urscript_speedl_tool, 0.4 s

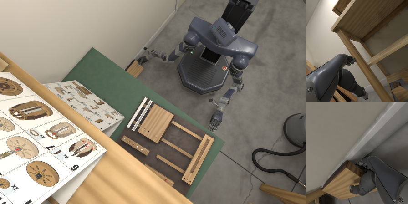R -180 2034 928, -67 12 -73, -41 76 51, 56, tips 15 11 124, 21 82 125, 4 82 125, -12 83 122, -27 85 109. L 467 1619 197, -39 58 -72, 28 82 51, 96, tips 15 12 123, 21 -106 124, 4 -106 125, -13 -107 122, -28 -104 102. Base. Camera 2103, 0 97 24, 100 0 0

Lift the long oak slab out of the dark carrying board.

speedl(in_tool([0.001, 0.000, 0.061, -0.01, 0.00, 0.00]), a=5) # right
rq_move(107) # right
set_thumb([0.000, 0.000, 0.000]) # right
set_index([0.000, 0.000, 0.000]) # right
set_middle([0.000, 0.000, 0.000]) # right
set_ring([0.000, 0.000, 0.000]) # right
set_little([0.000, 0.000, 0.000]) # right
speedl(in_tool([0.000, 0.000, 0.000, 0.00, 0.00, 0.00]), a=5) # left
rq_move(0) # left
set_thumb([0.000, 0.000, 0.000]) # left
set_index([0.000, 0.000, 0.000]) # left
set_middle([0.000, 0.000, 0.000]) # left
set_ring([0.000, 0.000, 0.000]) # left
set_little([0.000, 0.000, 0.000]) # left
set_base([0.000, 0.000, 0.000])
